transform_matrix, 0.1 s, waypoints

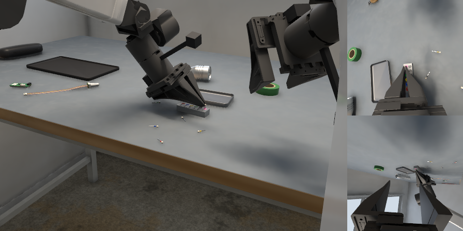R 630 -68 911, 45 68 -57, -84 54 -2, 75. L 661 96 830, 32 -52 -79, -95 -13 -30, 3. Camera 101 -252 1085, 73 55 -40, 61 -79 3
right matrix: -0.292 -0.843 0.453 0.630 -0.493 0.538 0.684 -0.068 -0.819 -0.024 -0.573 0.911; gripper: 0.075
left matrix: -0.053 -0.946 0.319 0.661 -0.842 -0.129 -0.523 0.096 0.536 -0.297 -0.790 0.830; gripper: 0.003

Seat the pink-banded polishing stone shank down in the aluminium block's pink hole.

right matrix: -0.298 -0.841 0.452 0.630 -0.491 0.541 0.683 -0.068 -0.819 -0.019 -0.574 0.911
left matrix: -0.062 -0.944 0.323 0.662 -0.843 -0.123 -0.523 0.096 0.534 -0.305 -0.789 0.829; gripper: 0.001
